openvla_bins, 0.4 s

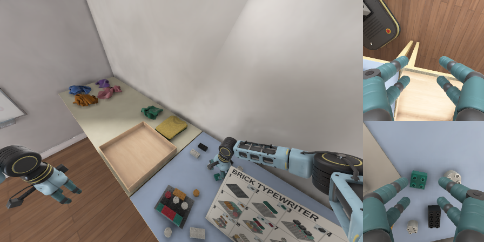R 206 278 704, -1 75 67, -45 -60 66, 45, tips 18 -31 131, 19 30 131, -19 31 131, -19 -31 131. L -427 266 480, 1 74 67, -86 -33 38, 46, tips 18 31 131, 19 -31 131, -19 -31 131, -19 31 131. Base. Camera 738, 0 -74 -67

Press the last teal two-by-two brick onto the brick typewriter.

139 138 134 128 148 146 104 128 128 128 128 128 128 128 128 128 128 128 128 128 128 128 128 128 128 105 128 128 128 128 128 128 128 128 128 128 128 128 128 128 128
